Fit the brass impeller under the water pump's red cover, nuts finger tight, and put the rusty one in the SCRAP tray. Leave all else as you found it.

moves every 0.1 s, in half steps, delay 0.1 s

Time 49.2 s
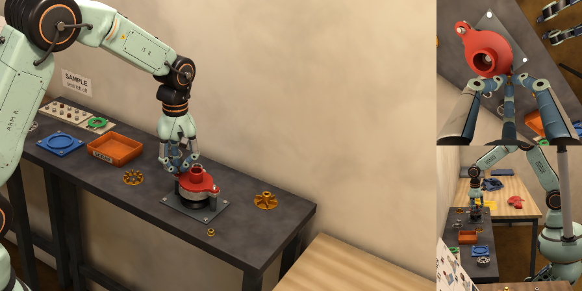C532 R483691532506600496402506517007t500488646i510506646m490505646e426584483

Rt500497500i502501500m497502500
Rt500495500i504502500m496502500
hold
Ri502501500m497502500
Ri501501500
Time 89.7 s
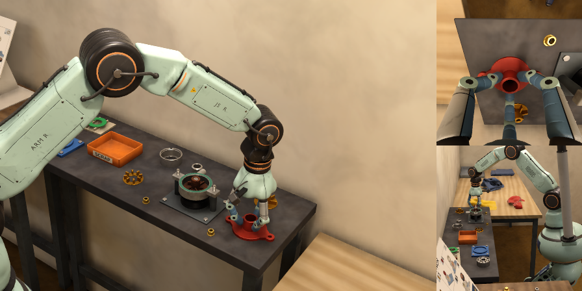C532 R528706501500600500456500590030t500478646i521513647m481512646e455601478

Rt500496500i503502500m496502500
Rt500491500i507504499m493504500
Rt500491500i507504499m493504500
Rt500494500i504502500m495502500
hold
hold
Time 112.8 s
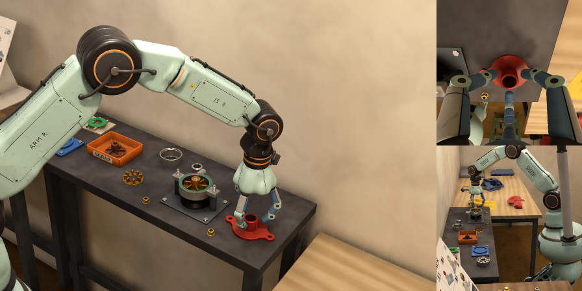C532 R527704501500600500544500410047t500468646i528516647m473516646e454600477

R500506500
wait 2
Rt500504500i496498500m504498500
hold
Rt500504500i496498500
Rt500504500i496498500m504498500
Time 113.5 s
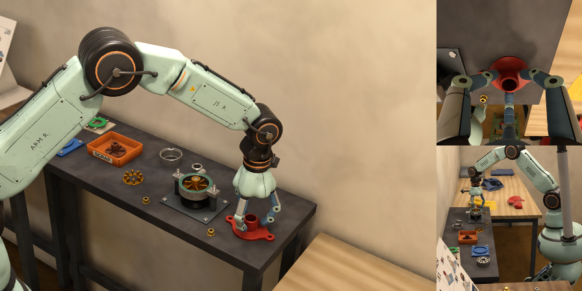C532 R527705501500600500544500410042t500471646i525514647m475514646e455601478

Rt500504500i496498500m504498500
Rt500504500i496498500
Rt500504500i496498500m504498500
Rt500504500i498499500m504498500
Rt500502499i496498498m503498499
Rt500508497i489493495m510494495
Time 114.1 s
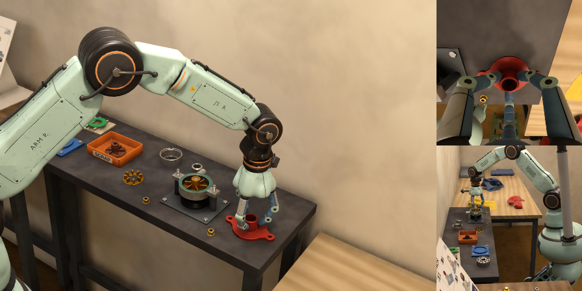C532 R527705501500600500544500410030t500477646i520512646m480512647e455601478

Rt500513494i482490491m517490491
Rt500515493i481489490m518489490
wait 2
R500478500
R498454501
R494428502
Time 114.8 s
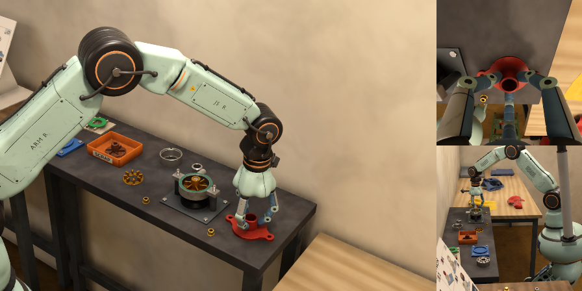C532 R527704501500600500545500410028t500478646i519511646m481511646e454600478

R488408508
R478402517
R463404527
R444422539501502502500
R427442550
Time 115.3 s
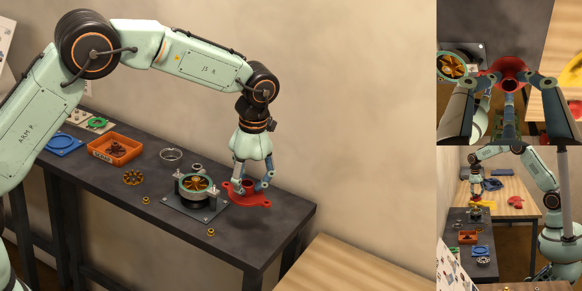C532 R522680505500600500545500410028t500478646i519511646m481511646e444591476

R415474558
R415502561500500500500
R423528554
R433542545
R457542530i483488490m518491490
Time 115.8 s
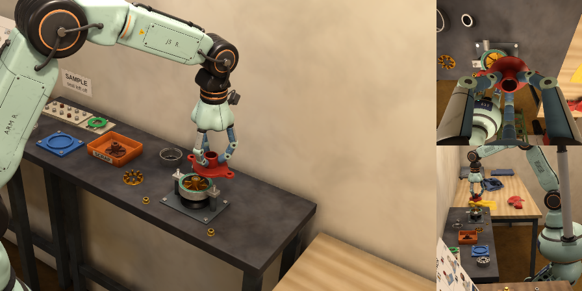C532 R501676520501600500544500410028t500478646i519511646m481511646e430583477

R481534514
R494520505
hold
hold
hold
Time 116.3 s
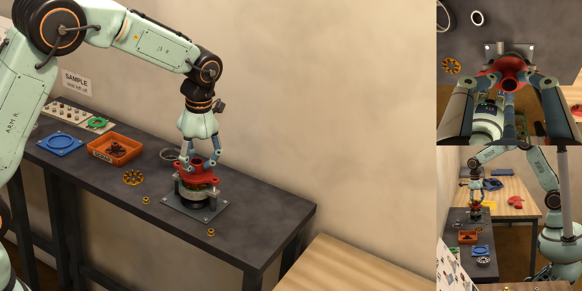C532 R495683524500600500544500410028t500478646i520511646m482511646e430584479

R500502500
R500506500
R500510500
R500510500
R500510500i481490490m516490491
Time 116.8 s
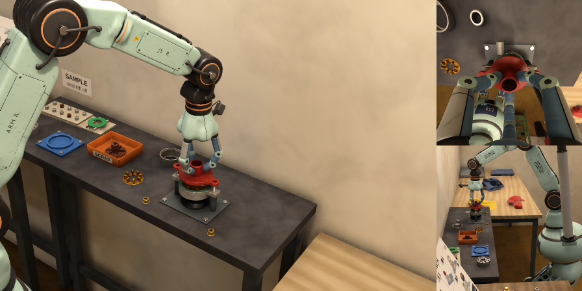C532 R495685524500600500544500410028t500478646i520511646m482511646e430584479

R499510498
R499510498
R500508500
R501508502
R500510500
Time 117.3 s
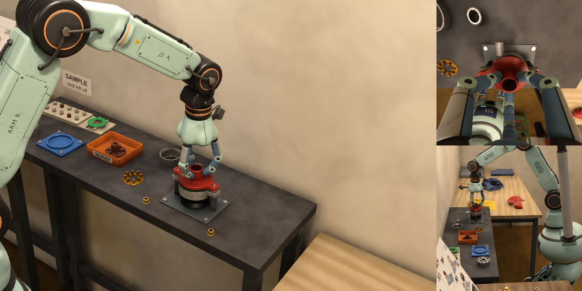C532 R495688524500600500544500410028t500478646i519511646m481511646e431585480

R500508500
R500506500
R500504500
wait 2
Rt500507497i491494496m509495496
Rt500499500i499500500m501500500
Rt500498500i502501500m498501500
Rt500496500i503502500m497502500
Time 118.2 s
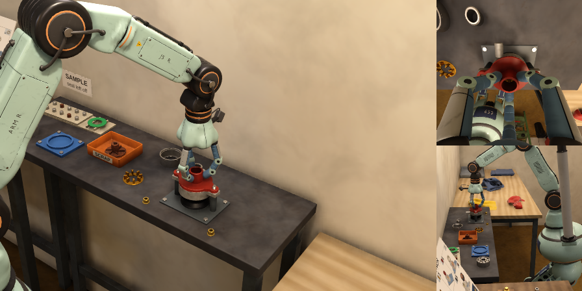C532 R495690524500600500544500410031t500476646i520512646m480511646e432585481

Rt500493500i507504500m493504500
R500502500t500492500i508504500m493504500
Rt500495500i505503500
hold
hold
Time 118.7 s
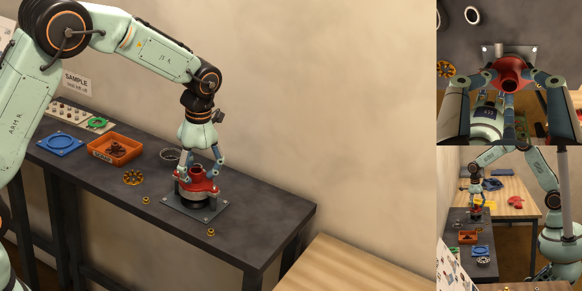C532 R495690524500600500544500410048t500468646i528516646m472516646e432585481

hold
R500476500500498500500t500511500i490494500m509495500
R494454500500488500500
R475444498500454500500t500511500i490494500m509495500
R455448500500418500500t500501500i498499499m502499500
R443462499500402500500t500506498i492495496m507496497
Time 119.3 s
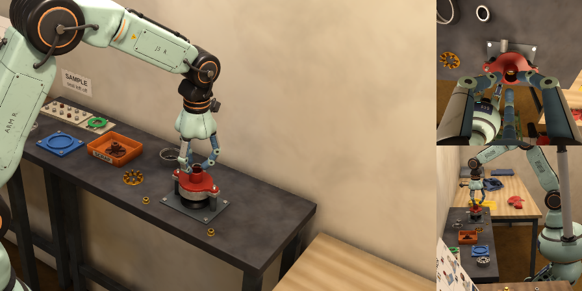C532 R492682524500600500558500418029t500479646i519511647m480512646e428582478

R438480499498400501500t500503500i498499500m503498500
R438496499498400501500i498499501
R441508499498400501500t500498501i503502502m499501502
R445520498500398503500t500504498i494496497m506497497
R453530498500400503500t500499500i500499500m499500500
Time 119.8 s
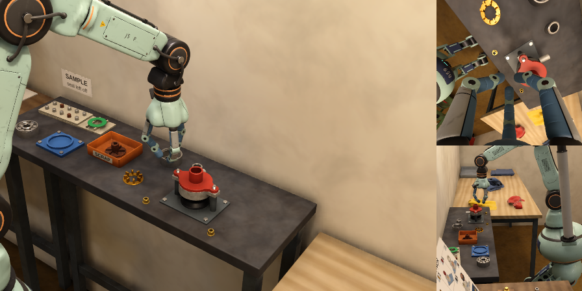C532 R477677524501600500599499489020t500482646i516509646m484509646e416577472

R462542499501400502500t500505498i493496497m506496497
R469552501501400502500t500509497i489494495m510494495
R476560500498398501500t500513494i484491491m516491491
R483564499500402500500t500509496i489494494m512494494
R492558499501420502500t500491504i510506505m491505505
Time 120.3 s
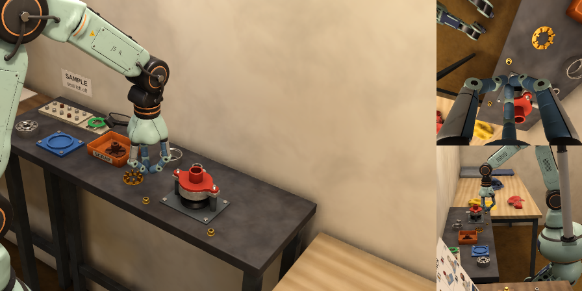C532 R465690523500600500558500582000t500491643i506503641m493504641e416577473

R497546500500442500500
R499526498500468500500
Rm496503502
R500500500
R500500500500500500500
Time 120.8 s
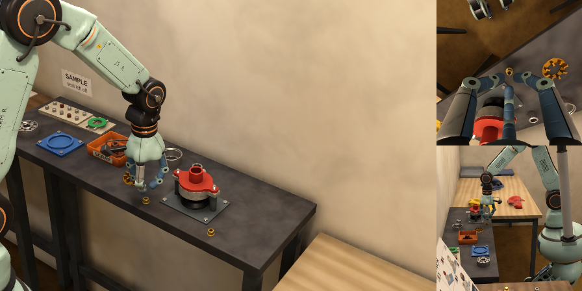C532 R464700523500600500515500599019t500482646i515508646m485508646e419579477

hold
R500504500500502500500
R501522502500508500500
R501542502500514500500
R501544502500510500500
R500534500
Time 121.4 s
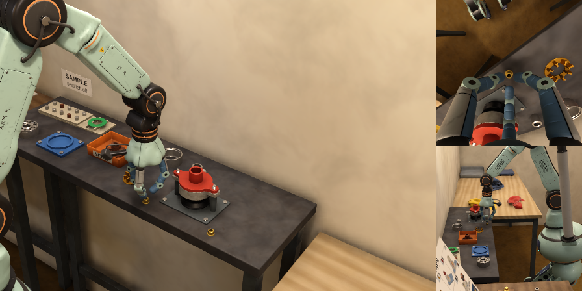C532 R464705524500600500521500598020t500482647i515509646m485509646e422581480

R499518498
hold
hold
hold
Rt500505500i496498500m504498500
hold
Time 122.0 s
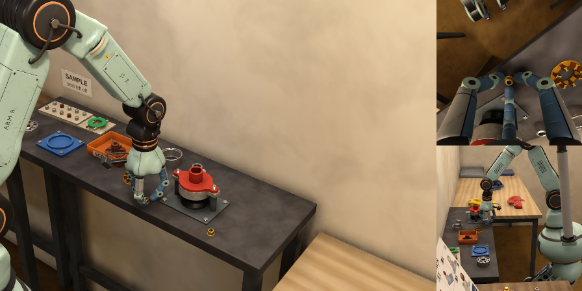C532 R464709524500600500522500598020t500482647i515509646m485509646e424582482

Rt500505500i496498500
Rt500505500i496498500m504498500
Rt500505500i496498500m504498500
Rt500501499i499499499m501499499
Rt500504497i494496496m506496496
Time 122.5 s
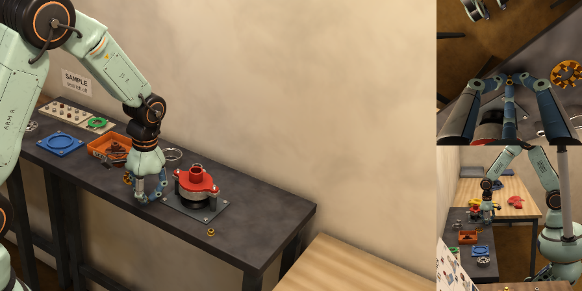C532 R464709524500600500522500598010t500488647i511507647m489507647e424582482

Rt500508495i489493493m511493493
Rt500511494i486492492m513492492
hold
hold
Ri488493493
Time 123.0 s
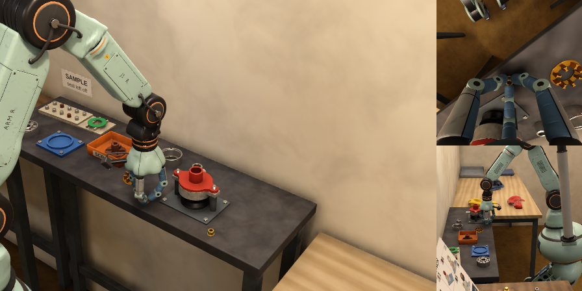C532 R464709524500600500522500598008t500488646i510506646m489506646e424582482

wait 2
R501476502500484500500
R504450502500462500500
R508434503500432500500
R515428505500410500500
R525428510500400500500
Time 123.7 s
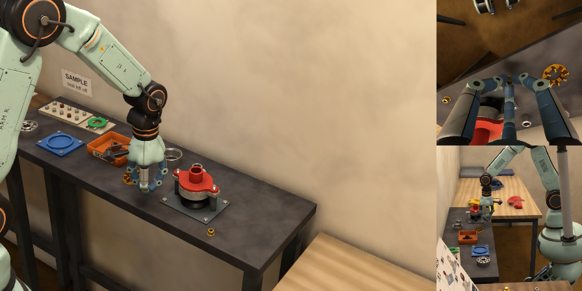C532 R465700524500600500493500600008t500488646i510506646m489506646e420579478

R533436514500398500500
R541446517498398501500
R548456522498400501500
R556482525500398500500
R559510525500404500500
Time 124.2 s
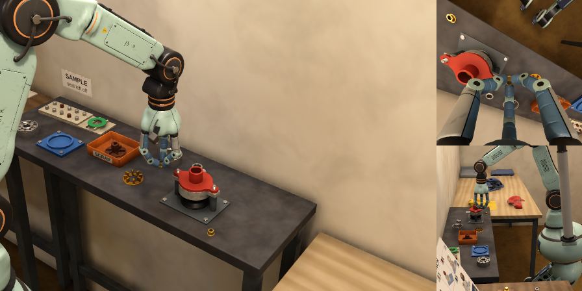C532 R475683528500600500414500552008t500489646i510506646m489506646e420579476

R540530518500432500500
R517538507502462499500
R503530500502484499500
R499518498
hold
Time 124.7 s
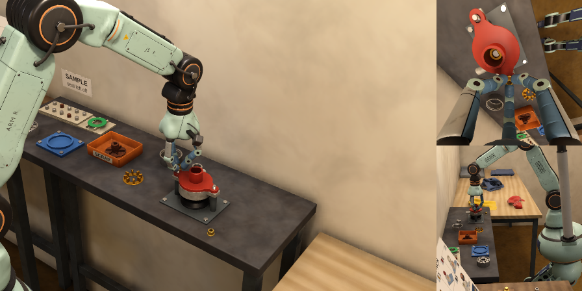C532 R484690532500600500400500499008t500489646i510506646m489506646e427584482

R500504500
hold
hold
R500502500500546500500
R499500498500592500500
R499500498500606500500
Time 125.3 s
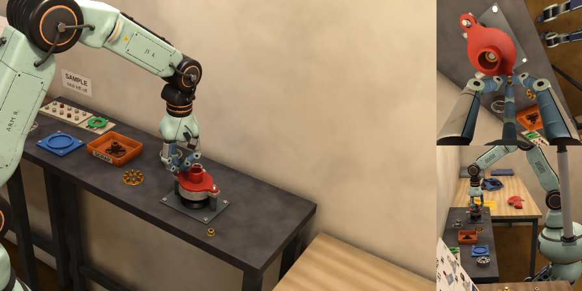C532 R484690532500600500403500522008t500489646i511506646m490507646e427584482

R499502498500608500500
R499502498500608500500
R500502500500606500500
R500502500499608498500
R498500501499610498500
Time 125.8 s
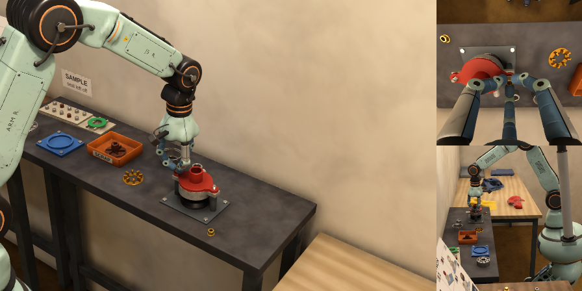C532 R483691532500600500469500595008t500489646i511506646m490507646e427584482

R498500501500608500500
R500502500500606500500
R500502500500606500500t500509496i487494493m512491493
R498500501500608500500
R500502500500606500500
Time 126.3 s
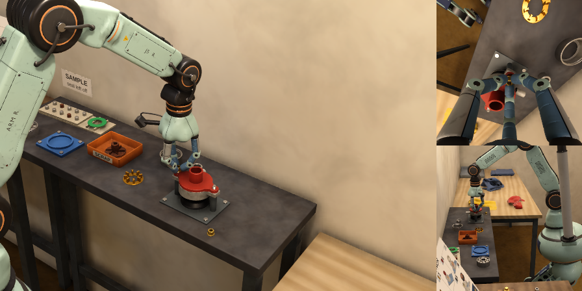C532 R483691532500600500557500582008t500489646i511506646m490507646e427584482

R500502500502606499500
R500502500502608499500
R501502502500608500500
R501502502500606500500
R501502502500608500500
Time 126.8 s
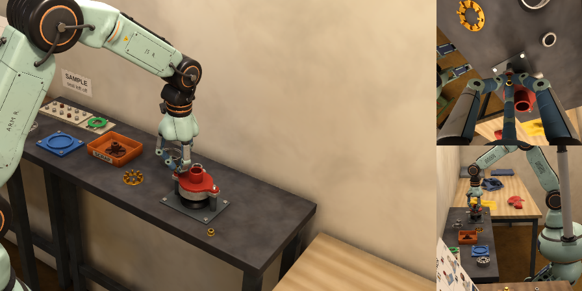C532 R483691532500600500599500485008t500488646i510506646m489506646e427584482

R501502502500608500500
R501502502499608498500
R500502500499608498500
R500502500500608500500
R502502499502606499500
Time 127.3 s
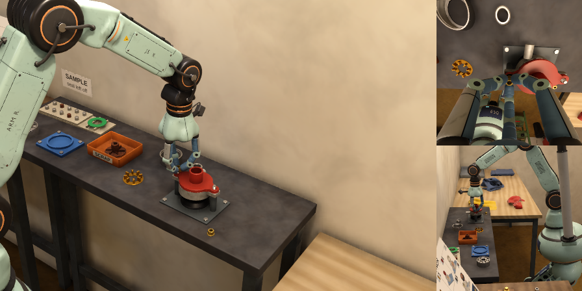C532 R483691532500600500538500408008t500489646i510506646m489506646e427584482

R502502499499608498500
R500502500499608498500
R502502499500598500500t500507496i490496494m509494494
R502502499500564500500t500502499i497498498m503498498
R501502502500522500500t500499500i501500500m499500500
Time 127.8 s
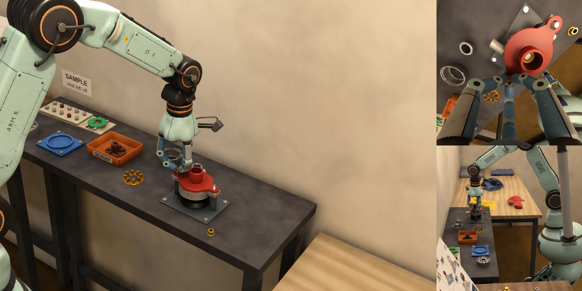C532 R484691532500600500447500415008t500488646i510506646m489506646e427584482

Rt500497500i503501500m498502500
Rt500496500i503502500m497502500
Rm497501500
R500500500t500498500i502501500
Rt500498500
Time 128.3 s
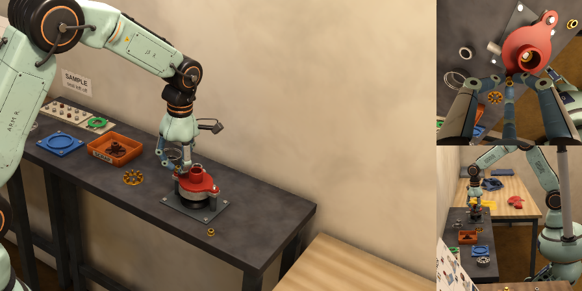C532 R484691532500600500443500418016t500484646i514508646m486508646e428584482

R500498500500496500500i501501500
R499488498500484500500
R499478498500464500500
R500482500500428500500
R500494500500398500500
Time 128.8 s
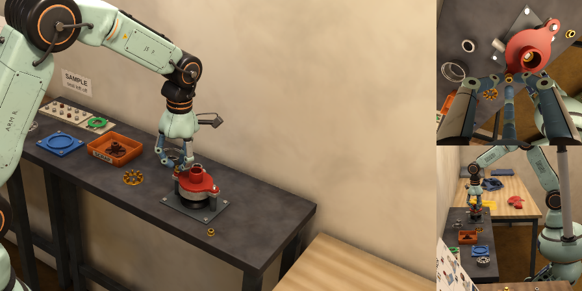C532 R484688532500600500461500408019t500482646i515509646m485508646e427583481

R500500500500384500500
R500500500501382502500
R500500500501382502500
R500500500500382500500
R500500500500382500500
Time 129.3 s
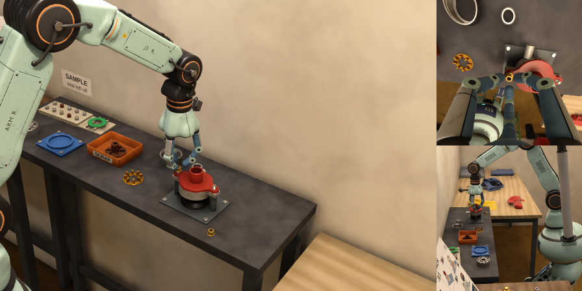C532 R484688532500600500555500417019t500482646i515509646m485508646e426583481

R500500500498382501500
R500500500498382501500
R500500500501382502500
R500500500501382502500
R500500500500384500500
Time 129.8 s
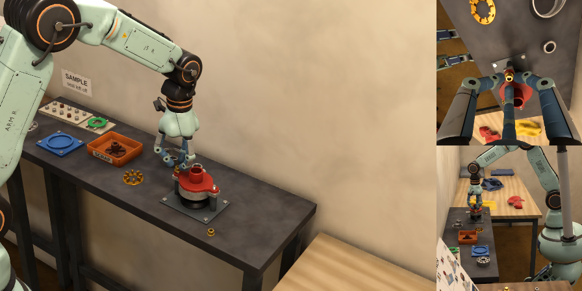C532 R483688532500600500597500525019t500482646i515509646m485508646e426583481

R500500500500382500500
R500500500500380500500
R500500500500382500500
R500500500498384501500
R500500500498382501500
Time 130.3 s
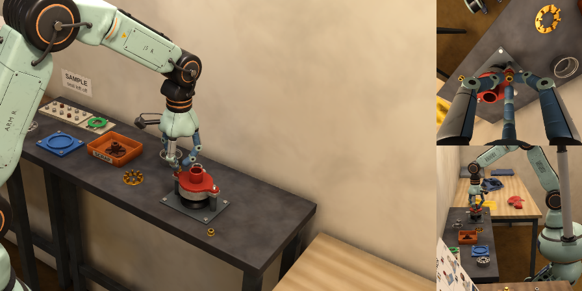C532 R483688532500600500520500598019t500482646i515509646m485508646e426583481

R501500502500382500500
R500500500501382502500
R500500500500382500500
R500500500500382500500
R500502500500386500500
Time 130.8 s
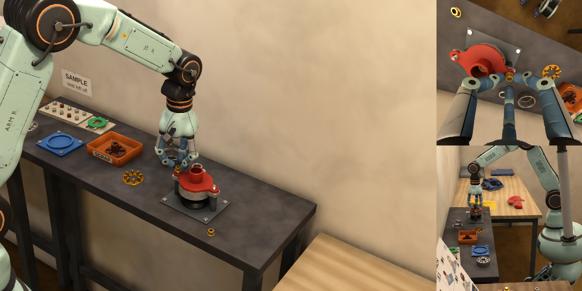C532 R484688532500600500420500560019t500482646i515509646m485508646e426583481

R500512500500416500500
R500520500500448500500t500504500i497498500m504498500
R500514500500474500500
R500506500t500504500m504498500
Rt500504500i496498500m504498500
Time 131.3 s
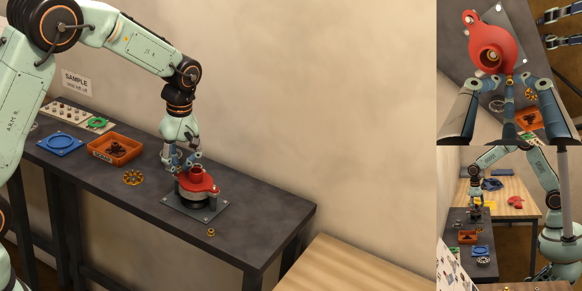C532 R484691532500600500400500508013t500486646i513507646m488507647e427584482

Rt500504500m501500500
Rt500500499i499500500m501499499
Rt500503498i495497497m506496496
Rt500507496i490494494m512493494
Rt500507497i491495495m510494495
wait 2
R500500500500544500500i491495495m510495495
R500500500500590500500t500507497
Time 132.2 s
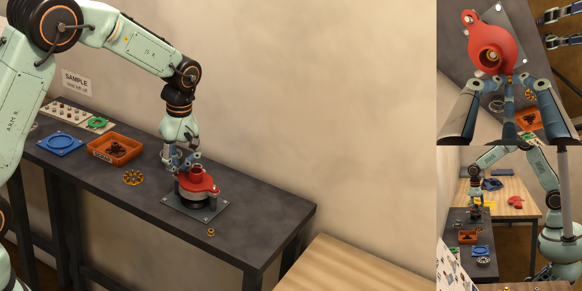C532 R484691532500600500400500508009t500488646i511506646m489506646e427584482

R500500500500604500500t500507496i490495494m510494494
R500500500500606500500t500509496i488495493m511493493
R500500500500604500500t500509495i487494492m512492492
R500500500499608498500i487494493
R500498500499606498500m512492493
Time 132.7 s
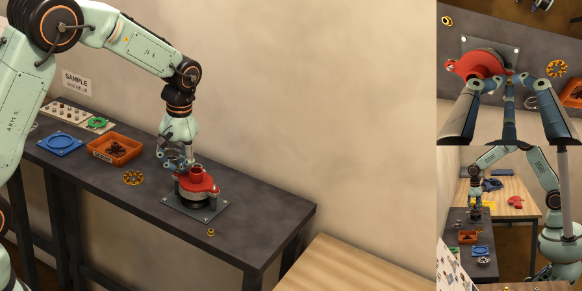C532 R484691532500600500447500585008t500488646i511505646m490506646e427584482

R500498500500606500500
R500500500502606499500
R500500500500606497500
R500498500499606498500
R500500500500606500500
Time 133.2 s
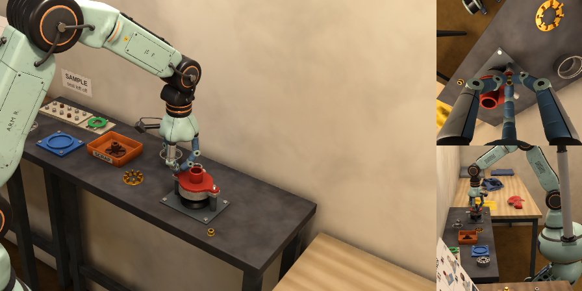C532 R484691532501600500544500590008t500488646i511505646m490506646e427584482

R500500500502606499500
R500498500500604497500
R500500500500604497500
R500500500502606499500
R500498500502606499500
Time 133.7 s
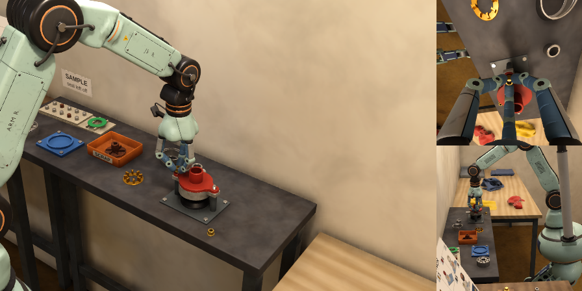C532 R483691532501600499599499511008t500488646i511505646m490506646e427584482

R500500500502604499500
R500500500500604497500
R500498500500606497500
R500500500503606497500
R500500500503606497500
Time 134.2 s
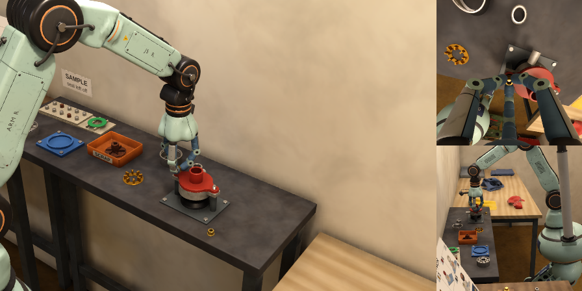C532 R483691532501600499563498422008t500488646i511505646m490506646e427584482

R500498500500604497500
R501500502500606497500
R501500502502606496500
R500500500503600497500t500507497i490497495m509493495
R500500500502562499500t500502499i497499498m503498498
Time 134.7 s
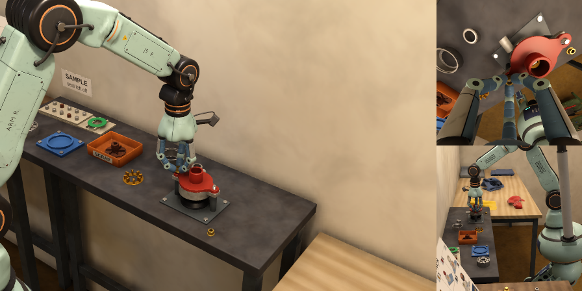C532 R483691532502600499468499405008t500488646i511505646m490506646e427584482

R500500500500522500500t500499500i501500500m499501500
Rt500497500i503501500m498502500
Rt500497500i503501500m497501500
Rm498501500
Rm497501500
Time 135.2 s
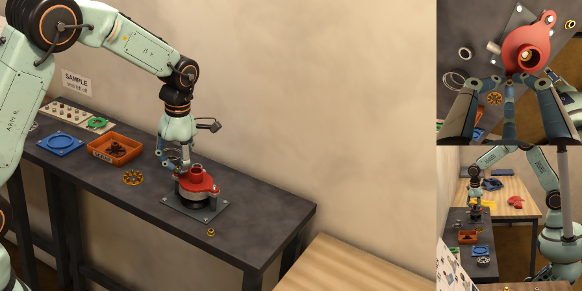C532 R483691532502600499443500418013t500485646i513507646m488507647e427584482

Rt500499500i501501500
R500498500500496500500t500498500i501501500m498501500
R500488500500484500500i501502500
R500478500498464501500t500499501
R500484500498428501500
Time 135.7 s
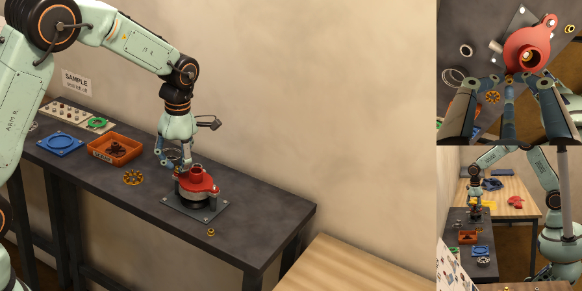C532 R483689532502600499451500413019t500483646i515508646m484508647e426583482

R500496500498398501500
R500500500497384503500
R500500500497382503500
R500500500497384503500
R500500500497380503500
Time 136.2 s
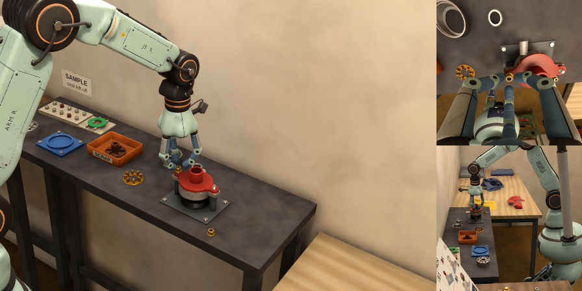C532 R483688532502600499545498411020t500483647i516509646m484509647e426583481

R501500502497380503500
R503500500498384504500
R500500500498384504500
R500500500498384501500
R500500500498382501500
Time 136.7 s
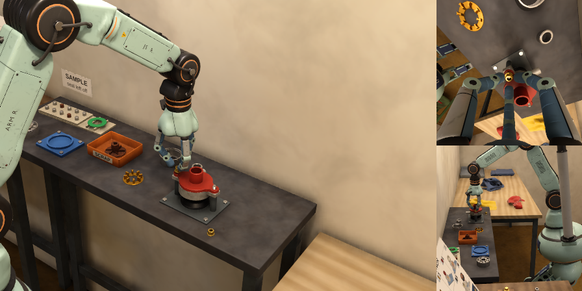C532 R483688532502600499600498503020t500483647i516509646m484509647e426583482

R500500500497384503500
R500500500497384503500
R500500500497382503500
R500500500497384503500
R500500500497382503500
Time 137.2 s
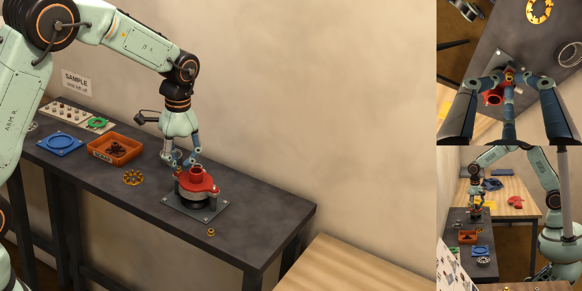C532 R483688532502600498541500591020t500483647i516509646m484509647e426583481

R500500500497382503500
R500500500497382503500
R500500500497384503500
R500500500498382501500
R500500500498382501500
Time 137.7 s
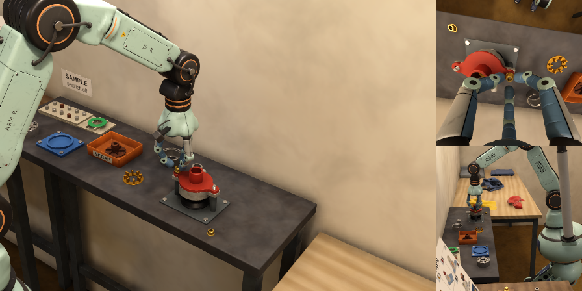C532 R484688532502600498436503576020t500483647i516509646m484509647e426583482

R500502500497388503500
R500512500497414503500
R500520500498448501500t500506500i497498501m504498500
R500514500500476500500
R500506500500492500500t500506500i496498500m505498500
